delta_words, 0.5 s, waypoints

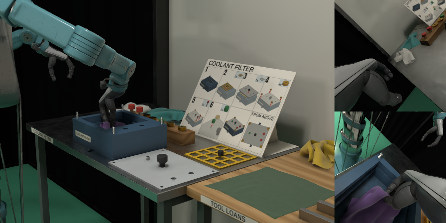R -203 447 1632, 11 98 -14, -60 17 78, 2, tips 14 39 123, 21 56 124, 4 57 124. L -454 343 2012, 8 100 4, -88 9 -46, 51, tips 15 -14 125, 21 -80 125, 4 -81 125. Base. Camera 511, 0 24 97, 100 0 0

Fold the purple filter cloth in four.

R right 1 near 1 open 19t501490501i500509500m500508500 L open 1t500500500i500500500m500500500 B500500500
